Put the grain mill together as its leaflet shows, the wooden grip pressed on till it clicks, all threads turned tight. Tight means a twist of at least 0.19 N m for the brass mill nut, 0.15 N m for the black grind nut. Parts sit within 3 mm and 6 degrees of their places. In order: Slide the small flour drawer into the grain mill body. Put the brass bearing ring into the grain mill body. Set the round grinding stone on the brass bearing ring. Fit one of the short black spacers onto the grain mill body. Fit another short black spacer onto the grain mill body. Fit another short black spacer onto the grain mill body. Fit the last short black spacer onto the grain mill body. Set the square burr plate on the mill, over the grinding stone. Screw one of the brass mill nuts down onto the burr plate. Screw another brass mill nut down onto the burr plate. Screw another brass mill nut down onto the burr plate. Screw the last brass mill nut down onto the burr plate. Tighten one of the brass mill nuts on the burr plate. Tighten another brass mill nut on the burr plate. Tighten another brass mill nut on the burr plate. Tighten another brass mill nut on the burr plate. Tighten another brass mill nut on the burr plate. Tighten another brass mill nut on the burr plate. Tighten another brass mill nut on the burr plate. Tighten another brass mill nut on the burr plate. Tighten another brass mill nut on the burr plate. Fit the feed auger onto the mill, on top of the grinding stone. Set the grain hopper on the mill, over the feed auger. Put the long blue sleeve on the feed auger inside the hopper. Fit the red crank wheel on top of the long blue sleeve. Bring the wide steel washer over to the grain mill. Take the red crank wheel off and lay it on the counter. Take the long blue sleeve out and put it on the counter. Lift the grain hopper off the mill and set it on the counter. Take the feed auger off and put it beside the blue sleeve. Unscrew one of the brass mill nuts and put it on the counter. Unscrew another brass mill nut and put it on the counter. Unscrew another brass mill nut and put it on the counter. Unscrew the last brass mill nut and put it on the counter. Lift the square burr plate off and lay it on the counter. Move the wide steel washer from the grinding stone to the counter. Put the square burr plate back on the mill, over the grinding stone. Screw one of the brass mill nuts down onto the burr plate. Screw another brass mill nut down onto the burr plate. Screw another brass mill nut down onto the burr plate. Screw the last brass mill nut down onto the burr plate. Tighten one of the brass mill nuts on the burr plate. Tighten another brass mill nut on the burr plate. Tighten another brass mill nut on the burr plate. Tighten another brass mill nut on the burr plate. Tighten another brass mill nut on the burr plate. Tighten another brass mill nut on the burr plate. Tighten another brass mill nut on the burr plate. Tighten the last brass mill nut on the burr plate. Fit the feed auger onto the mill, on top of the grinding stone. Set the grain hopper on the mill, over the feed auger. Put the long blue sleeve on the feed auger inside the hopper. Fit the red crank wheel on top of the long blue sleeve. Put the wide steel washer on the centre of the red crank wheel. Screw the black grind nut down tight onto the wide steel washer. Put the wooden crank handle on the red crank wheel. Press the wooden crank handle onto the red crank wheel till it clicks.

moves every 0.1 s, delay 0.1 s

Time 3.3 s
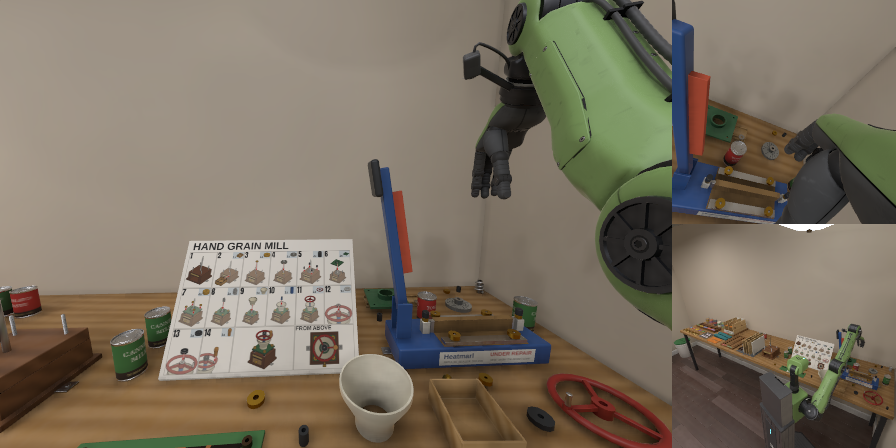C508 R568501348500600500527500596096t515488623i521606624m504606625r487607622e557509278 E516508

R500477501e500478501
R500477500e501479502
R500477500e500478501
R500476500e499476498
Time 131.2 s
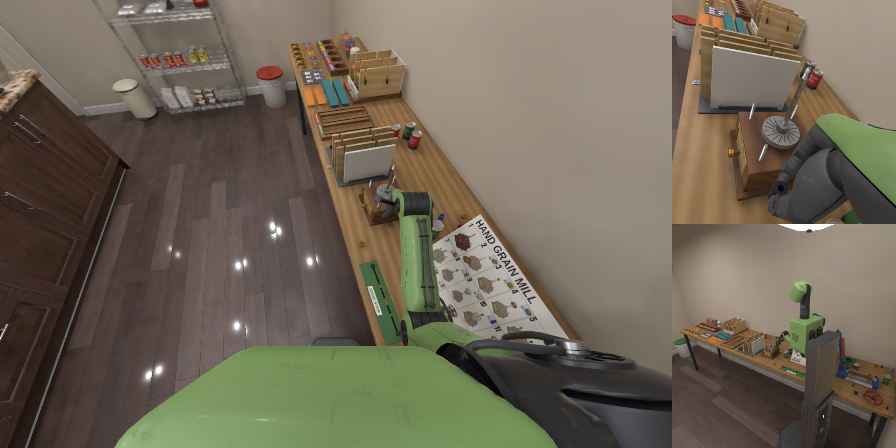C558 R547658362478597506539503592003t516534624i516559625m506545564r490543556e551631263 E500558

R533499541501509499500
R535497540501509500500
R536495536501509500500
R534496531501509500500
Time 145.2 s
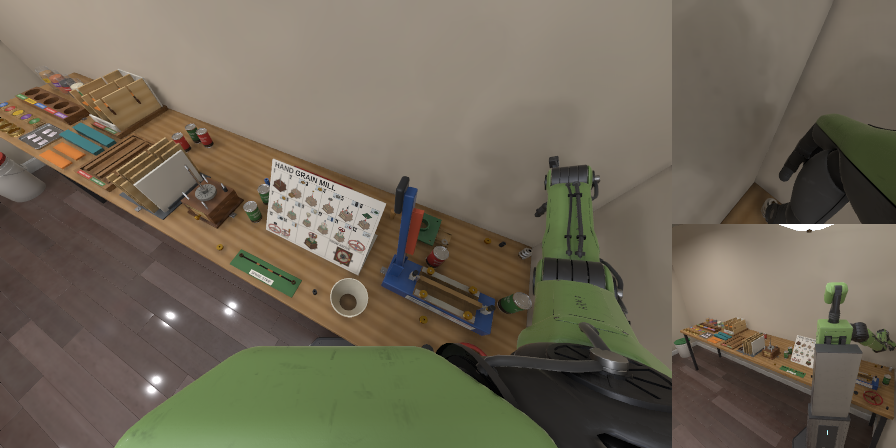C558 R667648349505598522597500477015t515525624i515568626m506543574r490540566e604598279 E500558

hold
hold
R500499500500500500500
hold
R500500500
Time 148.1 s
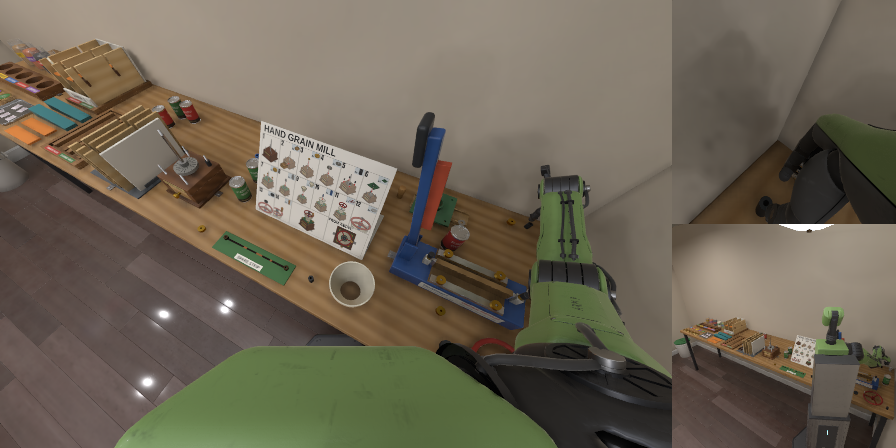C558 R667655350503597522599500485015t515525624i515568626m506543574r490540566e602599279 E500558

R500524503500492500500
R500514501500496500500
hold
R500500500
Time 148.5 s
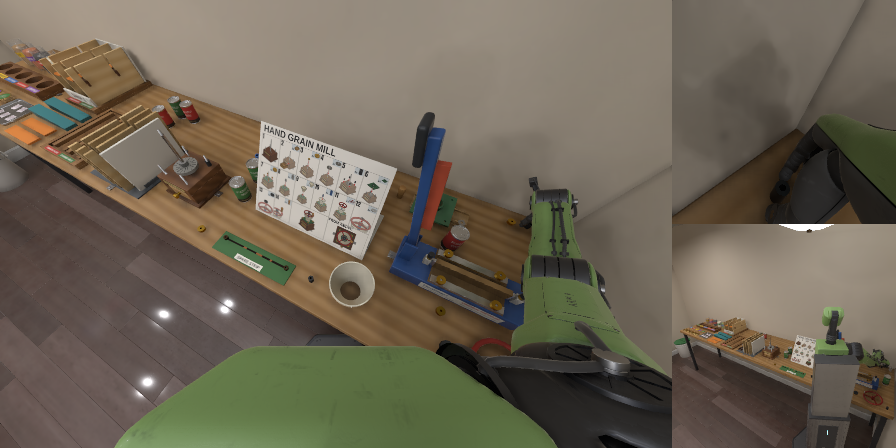C558 R667662351501598522600500492015t515525624i515568626m506543574r490540566e601599281 E500558

hold
Rt500504500i500495500
Rt500505500i500494500
Ri500494500
Rt500504500i500493500
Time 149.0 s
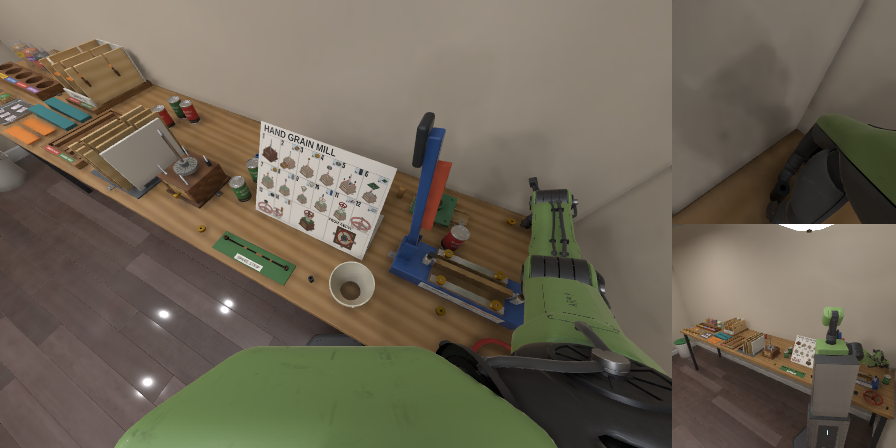C558 R667662351501597522600500492009t515529624i516564626m506543574r490540566e601599281 E500558

Rt500504500i500493500
Rt500504500i501493499
Rt500502499i501496498
Rt501507498i502492497m500500498r500500499
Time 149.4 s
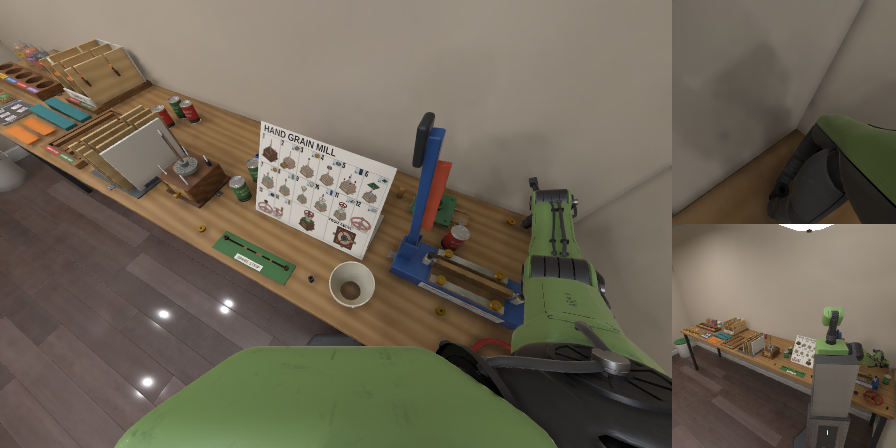C558 R667662351501597522600500492005t515531625i516558626m506544574r490540566e601599281 E500558

Rt501512496i501489496m500500497r500500497
Ri501489496m500500497
Rt501512496m500500497r500500497
Rt501508498i501492498m500500497r500500497
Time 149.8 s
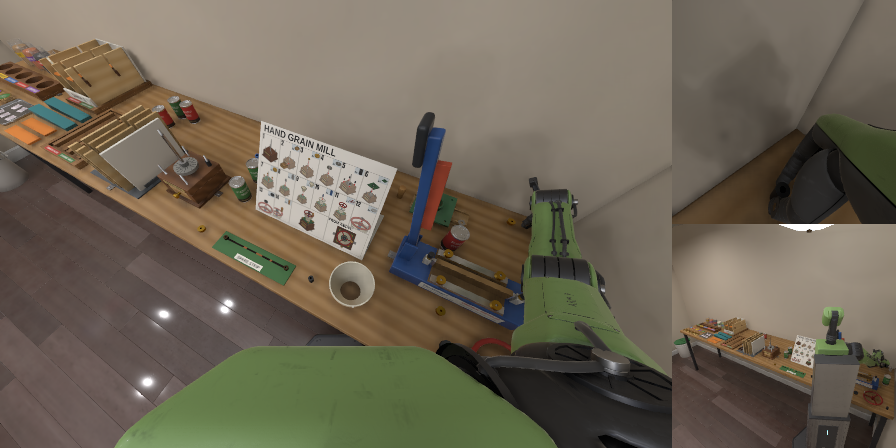C558 R667662351501597522600500492004t514532624i516558625m506544572r490540563e601599281 E500558

Rt502508498m500500497
Rm500500497r500500497
Rm500500497r500501497
R500498500i501491497m500500497
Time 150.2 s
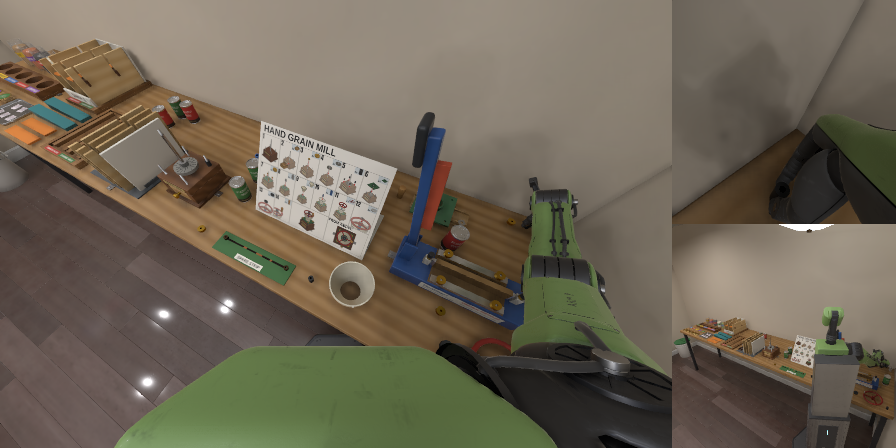C558 R667662351501597522600500492004t514532624i516558626m506544568r490540560e601599281 E500558

R500490500500502500500m500500497r500501498
R500483500500505500500t503509498m500500497r500501498
R499487499
Rm500501498r500501499
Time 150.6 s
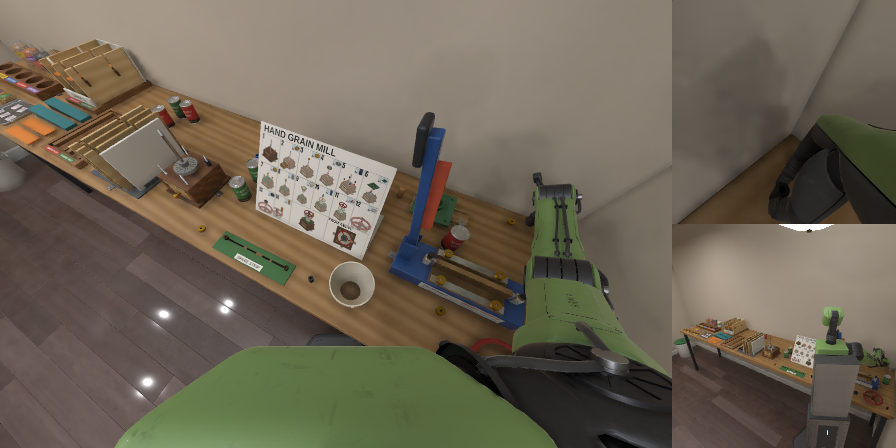C558 R667657351502597522599500488004t515532624i516558626m506544564r490542557e601599280 E500558

Rt502510497i502490496r500501499
hold
R500499500t502511497
R500496500e500496501
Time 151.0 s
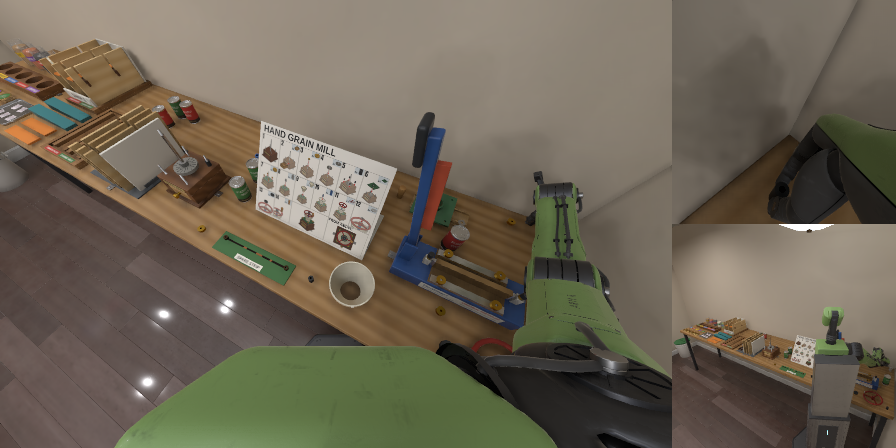C558 R667657351503597522599500488004t515532624i516557625m506545563r490543556e602599280 E500558

R500490500e500490501
R500483500e500483500
R499477500i501489497e500479499
R499472500e501477499
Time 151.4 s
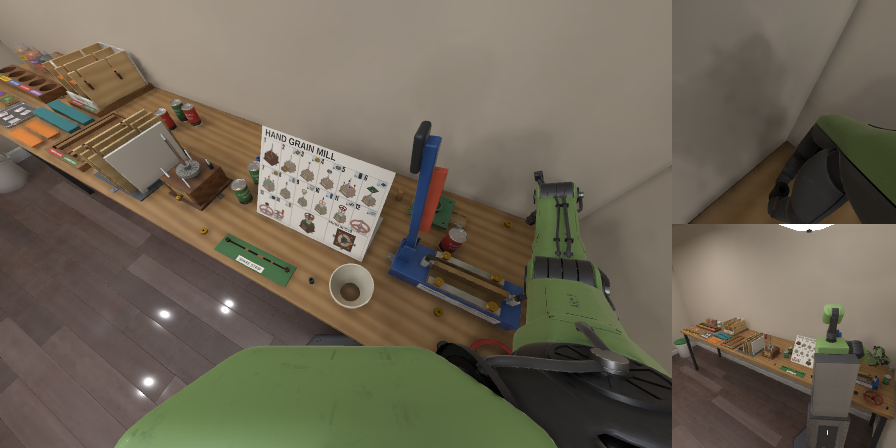C558 R667657351502597522599500488004t515532624i516557625m506545563r490543555e602600280 E500558

R500472499e501477499
R500474499e501477499
R500477499e500477500
R500477500e500477500
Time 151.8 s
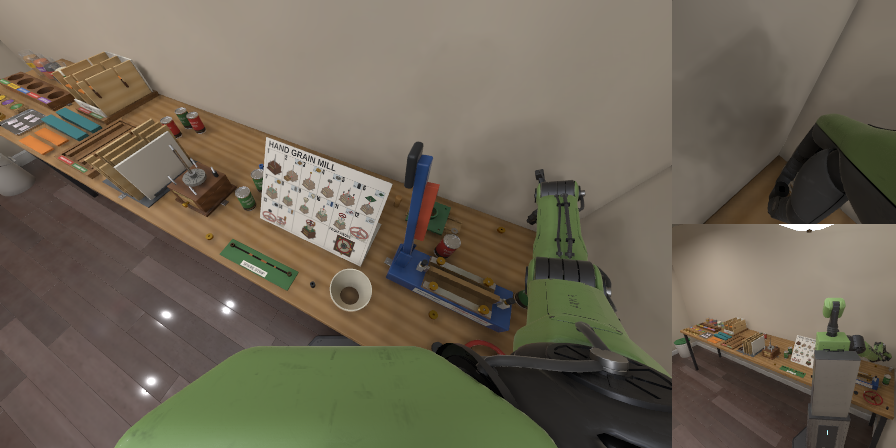C558 R667655351503598522599500488004t515532624i516558626m506545563r490543555e602600280 E500558

R499476500e500477500
R499476500e500477500
R499477499e500477500
R500477500e500477500
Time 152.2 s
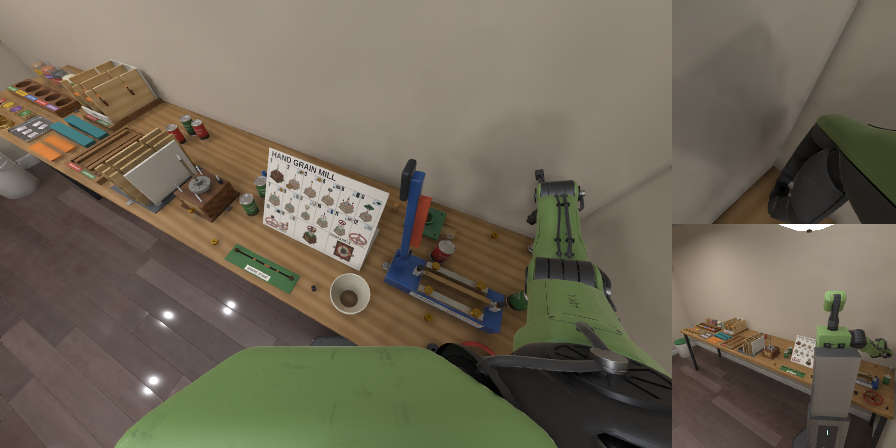C558 R667656351503598522599500488004t515532624i516558626m506545563r490543555e602600280 E500558

R500478500e500477500
R500481500e499478501
R500488499e499484501
hold
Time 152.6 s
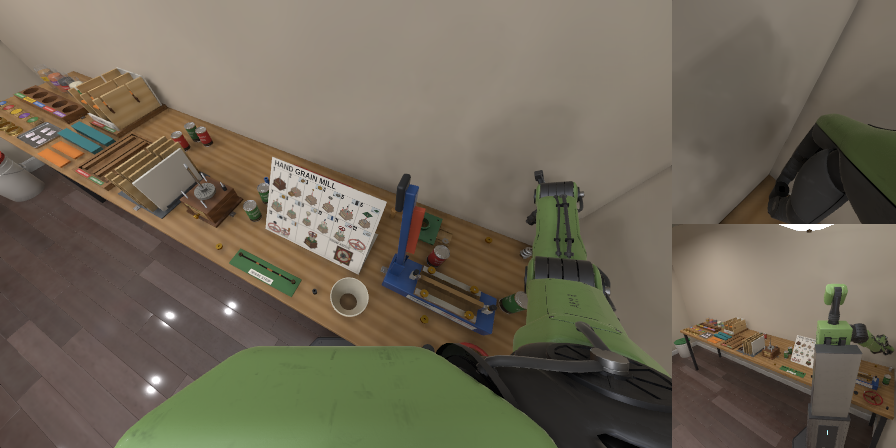C558 R667657351503597522599500488004t515532624i516558626m506545563r490543555e602599280 E500558

hold
hold
hold
hold
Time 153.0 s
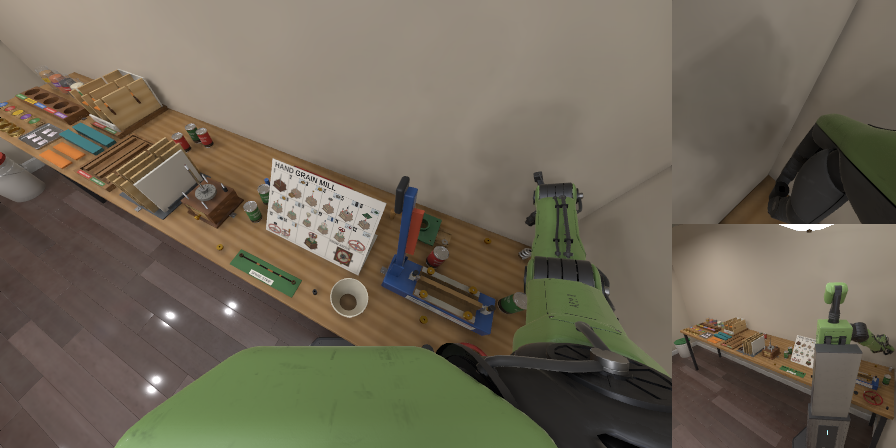C558 R667657351502598522599500488004t515532624i516558626m506545563r490543555e602599280 E500558

R499482500500504500500
R499465500500507500500
R500452500500509500500
R500448500500508500500
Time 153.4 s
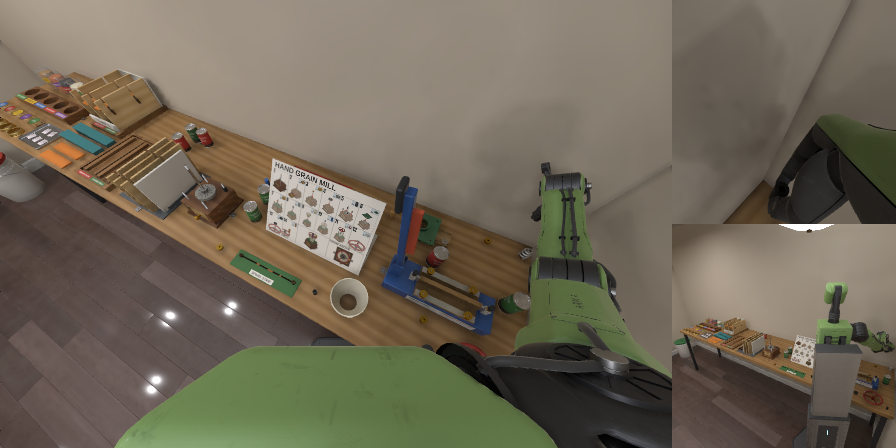C558 R667645351505597522598500480004t515532624i516558626m506545563r490543555e604597280 E500558

R499446501500506500500
R496447502500504500500
R486453509500499500500
R476460517501493500500
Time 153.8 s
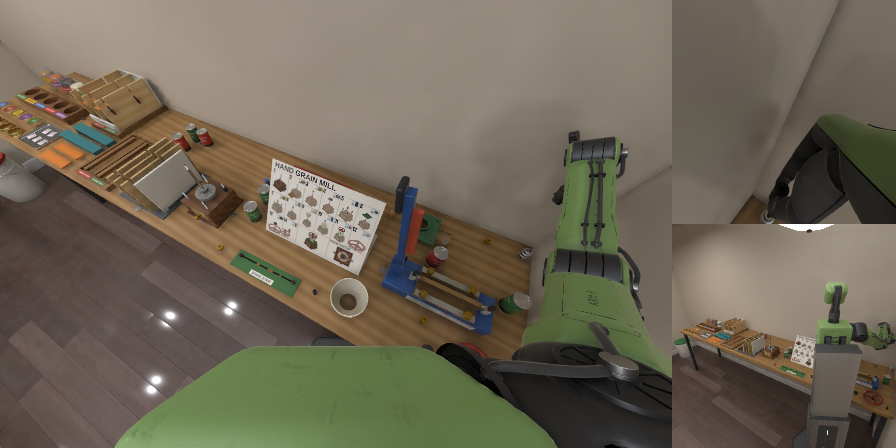C558 R666626352506597522596500474004t515532624i516558626m506545563r490543555e606592281 E500558

R465471523501488500500
R459480525502486499500
R455485525502485499500
R454485523503485499500
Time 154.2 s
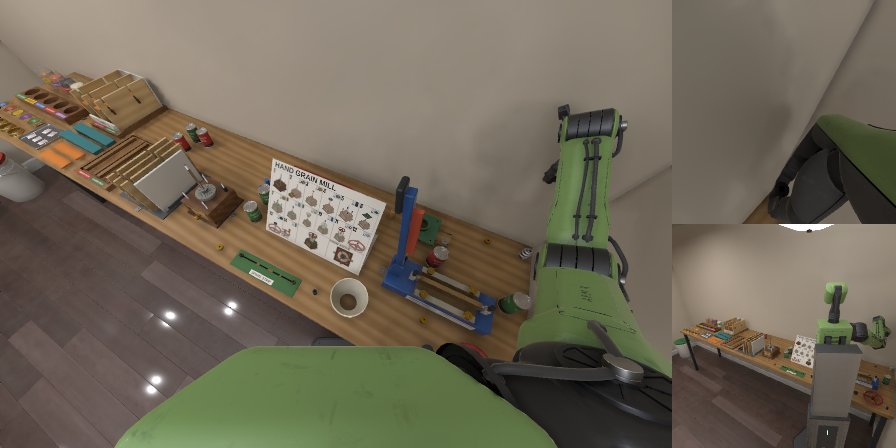C558 R651614361503597525600499490004t515532624i516558626m506545563r490543555e604593283 E500558

R453484521503485499500
R452483519503485499500
R451482516503485499500
R451481513504485498500
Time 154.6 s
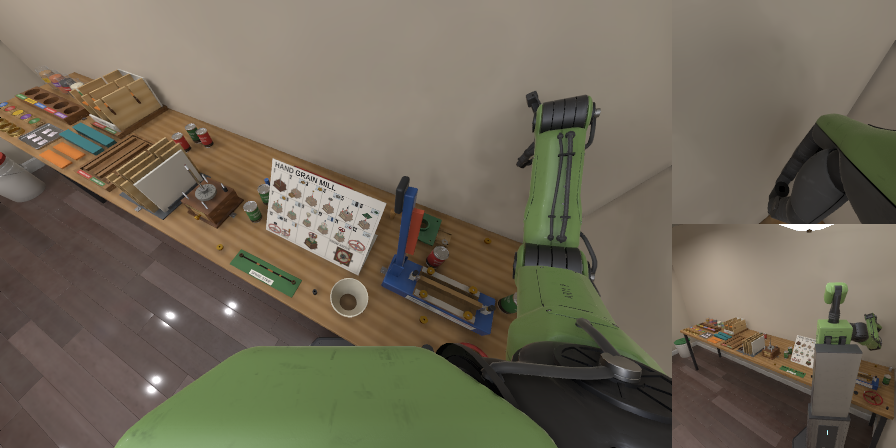C558 R631608369499596529599497512004t515532624i516558626m506545563r490543555e598597286 E500558

R450481510504485498500
R450480507504485498500
R450479504505485498500
R450478501505485497500
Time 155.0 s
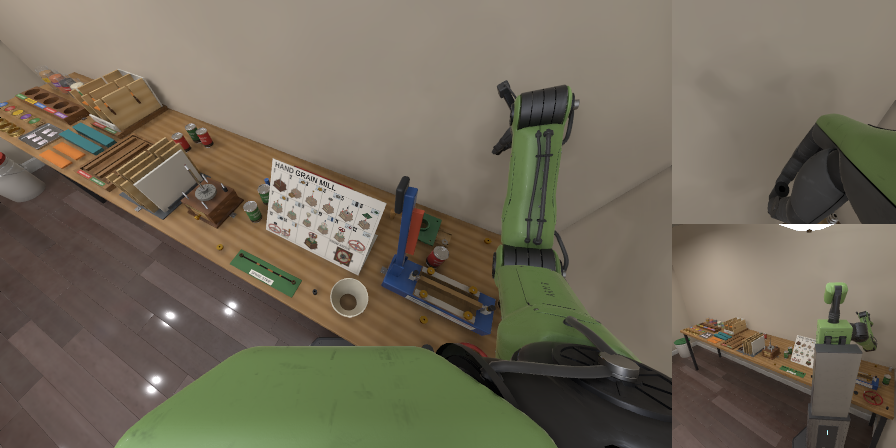C558 R610599372495594534594493533004t515532624i516558626m506545563r490543555e591602288 E500558

R450478497505485497500
R451478494506485497500
R452477490506486497500
R453477487506486497500
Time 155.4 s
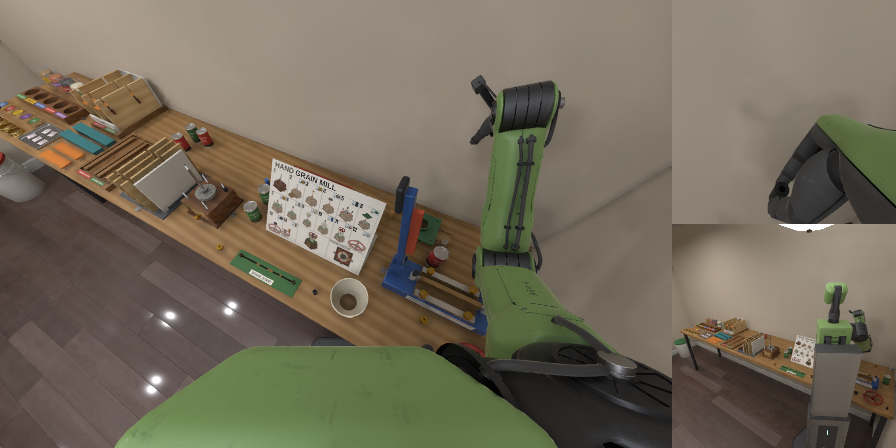C558 R590590370491591541584485552004t515532624i516558626m506545563r490543555e584606290 E500558

R454477483507486497500
R455477480508486497500
R456477476508486496500
R459478474509486496500
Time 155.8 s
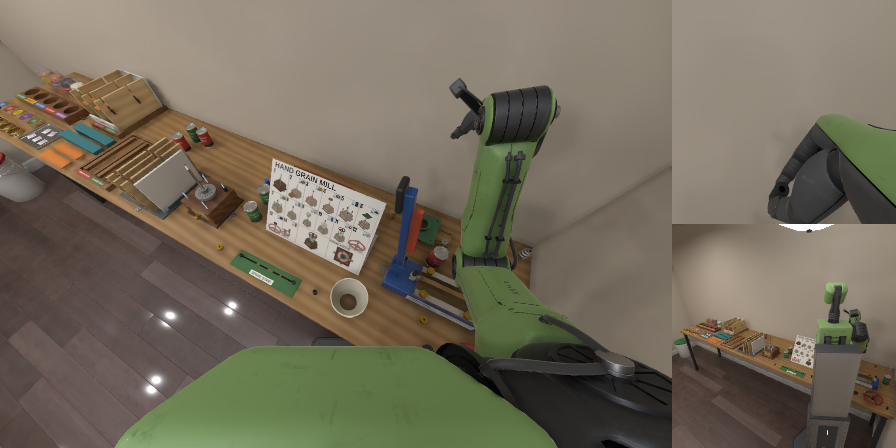C558 R571580362487587548571474566004t515532624i516558626m506545563r490543555e576610291 E500558

R464481473509488497500
R471484475507490498500
R483491485504494498500
R493497495
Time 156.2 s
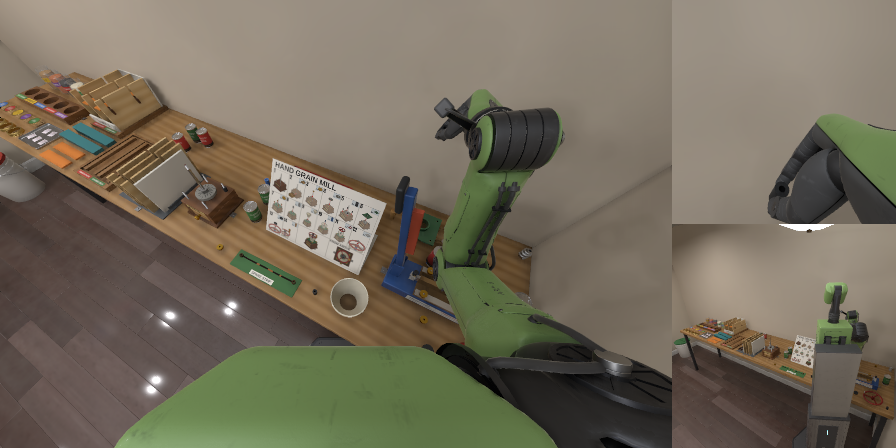C558 R558572352483581556558463572004t515532624i516558626m506545563r490543555e567613292 E500558

hold
R500500501
B499500500
B491500500
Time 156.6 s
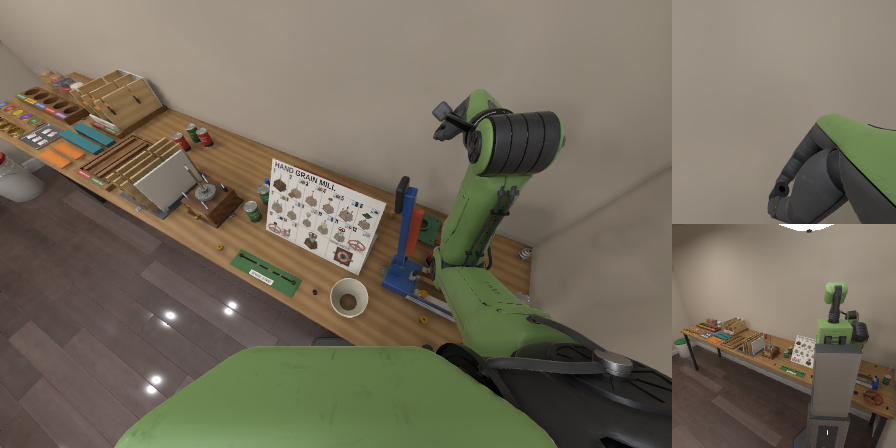C558 R557572351482581556558463573004t515532624i516558626m506545563r490543555e566613292 E500558

B476500500
B460500500
B452500500
B452500500
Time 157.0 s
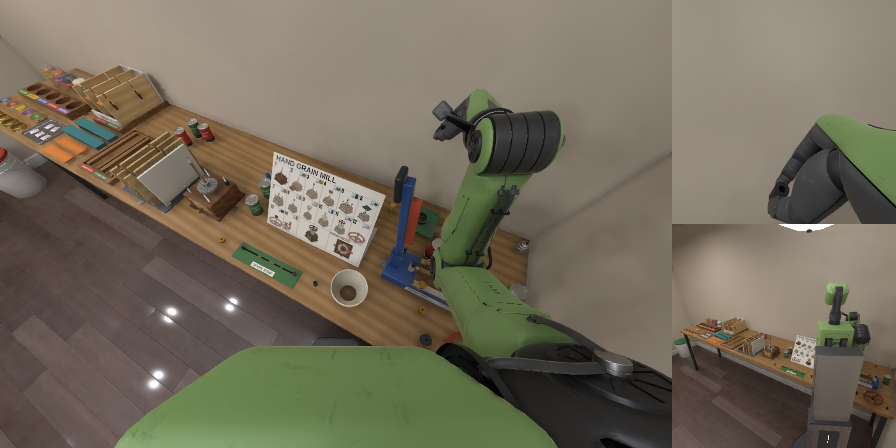C558 R557572351482581555558463573004t515532624i516558626m506545563r490543555e566613293 E500558

B461500500
B477500500
B493500503
B501500512
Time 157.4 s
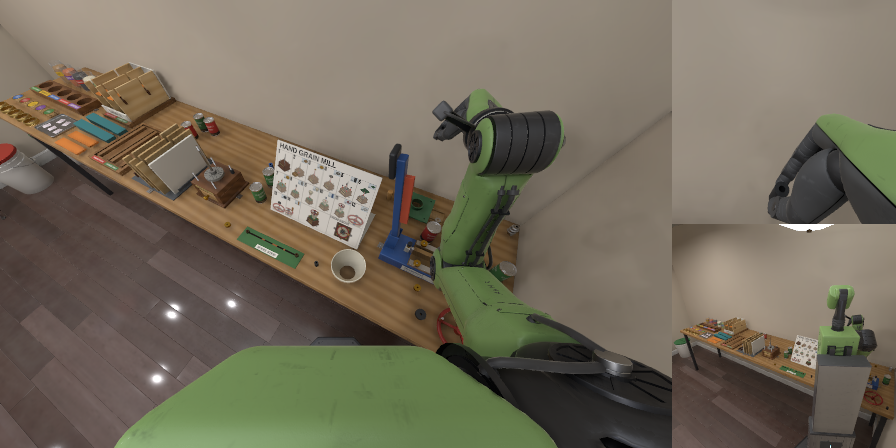C558 R557571352482581556558462572004t515532624i516558626m506545563r490543555e566613295 E500558

B502500526
R498500500 B501500541
B500500553
R497498498500500500500 B500500562
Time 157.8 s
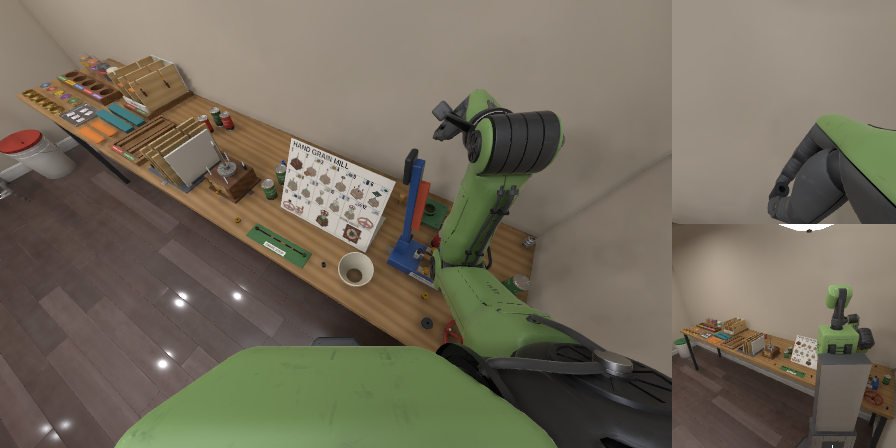C558 R557572352482581556558463573004t515532624i516558626m506545563r490543555e565613292 E500558

B500500570
B500500575
R500501502500500500500 B500500577
B500500577
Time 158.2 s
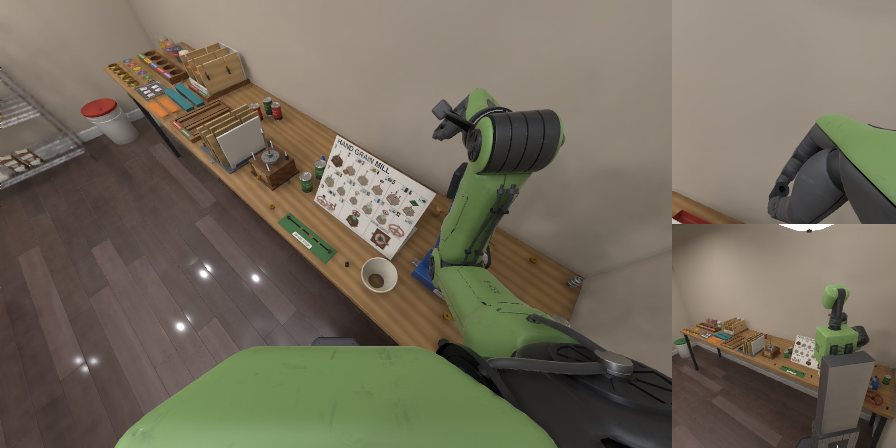C558 R557572351482581555558463573004t515532624i516558626m506545563r490543555e567613290 E500558

B500500574
B500500568
B500500560
B500500551
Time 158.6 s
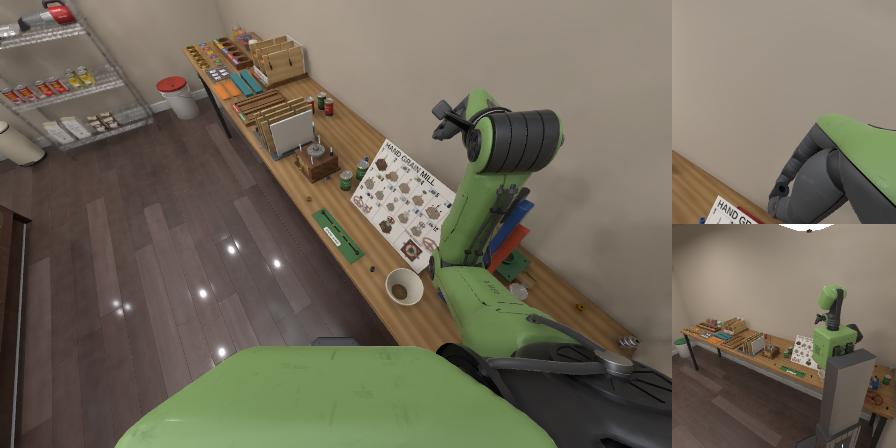C558 R557572352482581556557463573004t515532624i516558626m506545563r490543555e567613291 E500558

R501500499 B500500539
B500500525
B500500511
R501499499 B506500502
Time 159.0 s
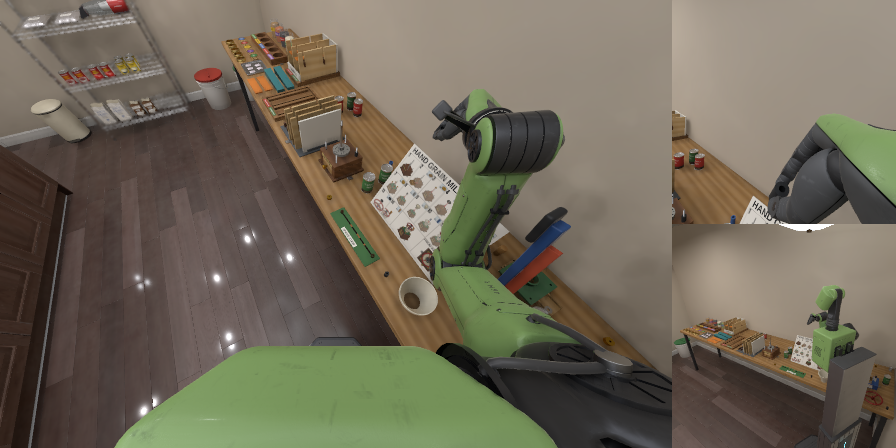C558 R557572352482581556558463573004t515532624i516558626m506545563r490543555e566613292 E500558

B518500499
B532500499
B545500500
B555500501
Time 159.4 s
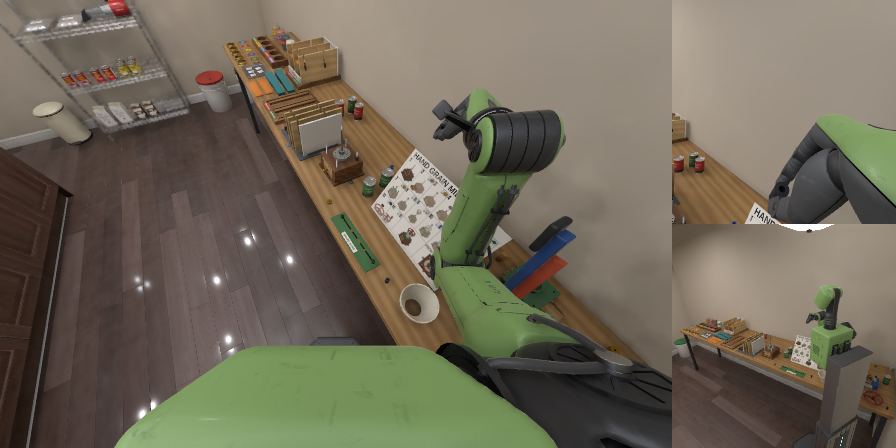C558 R557571352482581556558463573004t515532624i516558626m506545563r490543555e566613294 E500558

B561500501
R500501501 B563500501
R500500498500500500500 B563500501
B559500501
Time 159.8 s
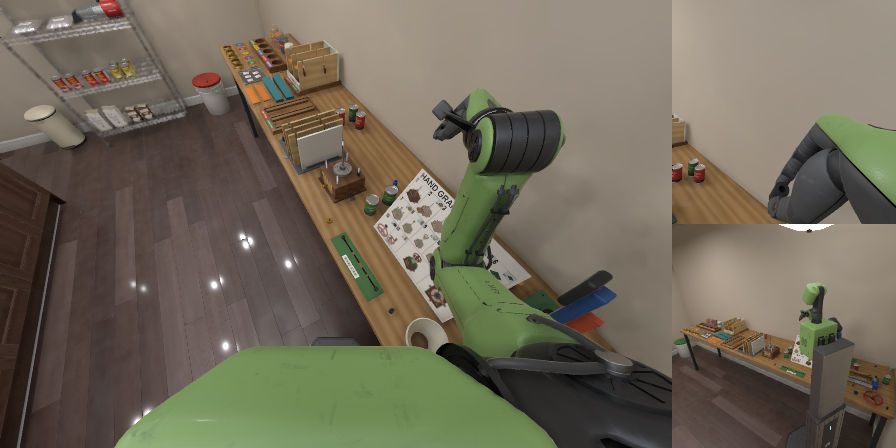C558 R557572351482581556558463573004t515532624i516558626m506545563r490543555e566613288 E500558

B552500501
B542500501
B530500501
B515500500
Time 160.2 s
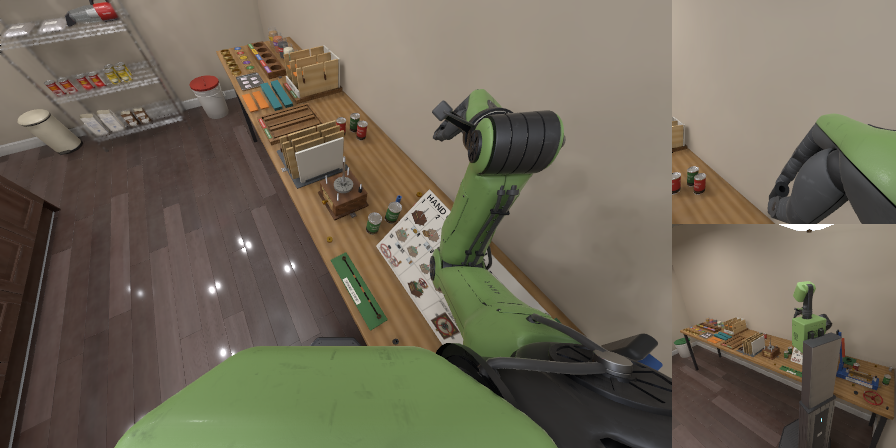C558 R557572351482581555558463573004t515532624i516558626m506545563r490543555e566613290 E500558

B504500505
B499500517
R500498497 B499500534
R498500502 B500500550
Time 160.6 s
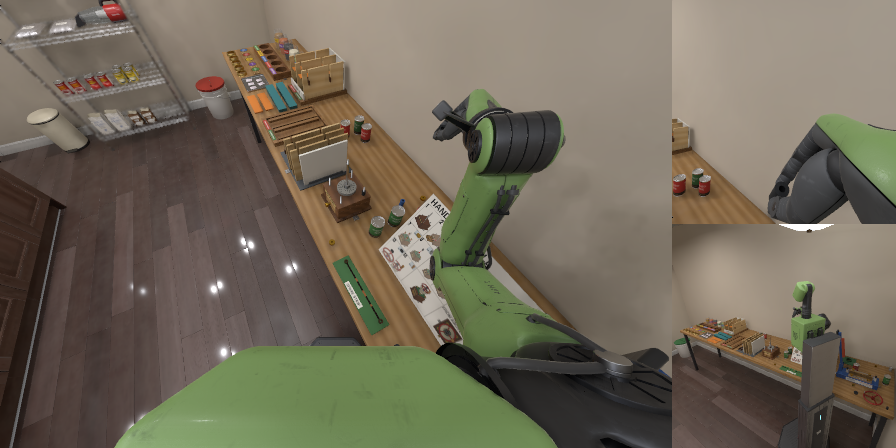C558 R557572352482581556558463573004t515532624i516558626m506545563r490543555e566613292 E500558

B500500562
R498501504 B500500569
B500500570
B500500567
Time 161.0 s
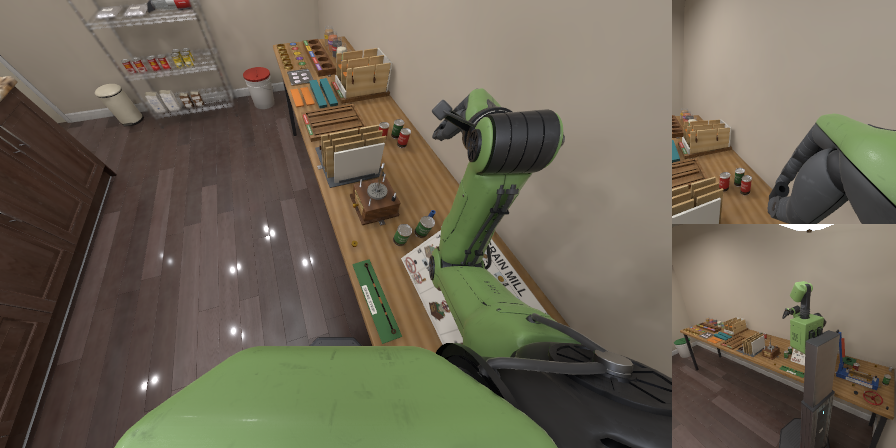C558 R557572352482581555558463573004t515532624i516558626m506545563r490543555e567613290 E500558

B500500560
B500500548
B500500533
R501500499 B500500516
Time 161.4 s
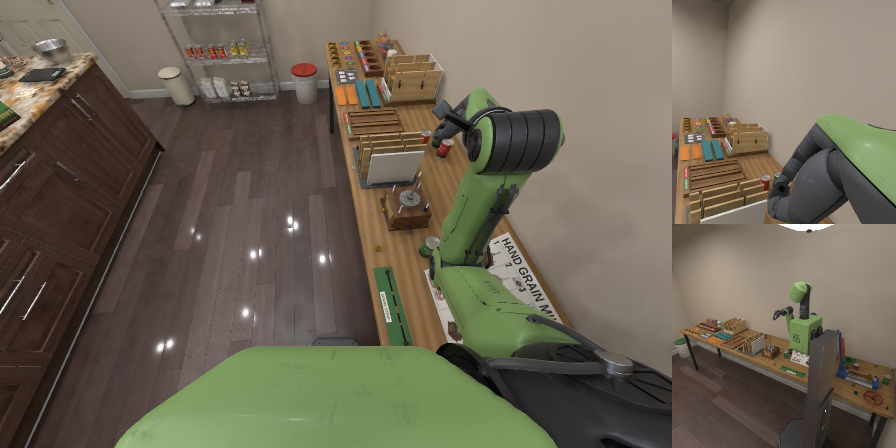C558 R557572352482581555558463573004t515532624i516558626m506545563r490543555e567613291 E500558

hold
R501500498
hold
hold
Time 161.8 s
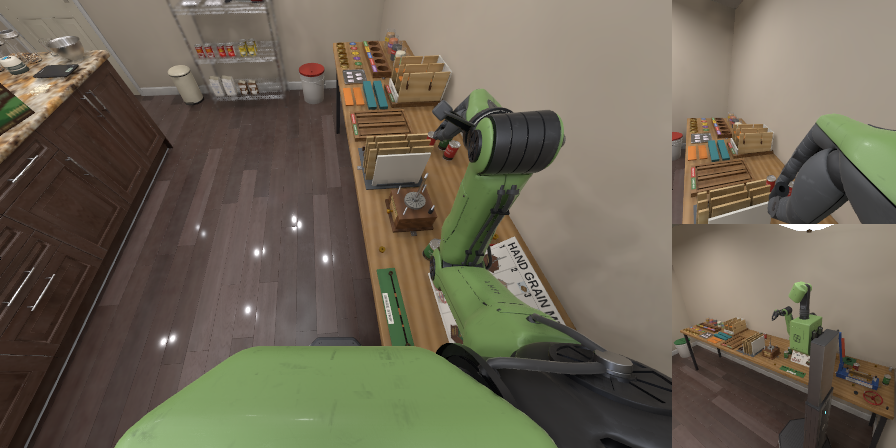C558 R557572351482581556558463573004t515532624i516558626m506545563r490543555e566613292 E500558

hold
hold
hold
R503513511496500500500
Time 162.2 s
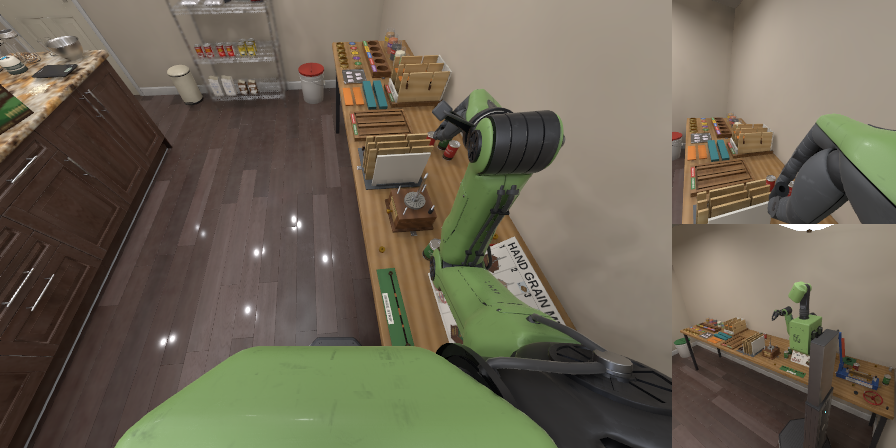C558 R557572351482581556558463573004t515532624i516558626m506545563r490543555e566613292 E500558

R506527523492500500500
R508538530490501500500
R509542530489501501500
R510546528489501501500
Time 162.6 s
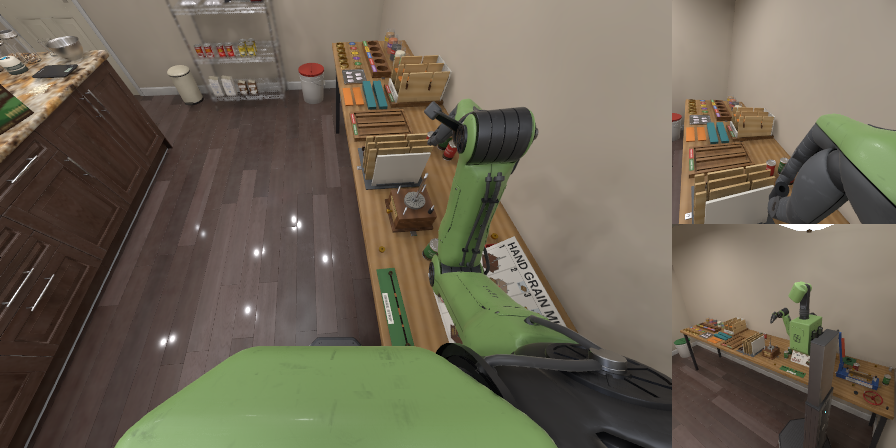C558 R559584360482587546558472576004t515532624i516558626m506545563r490543555e566615289 E500558

R510548524490501500500
R510550520490501500500
R510550517490501500500
R509552513490501500500
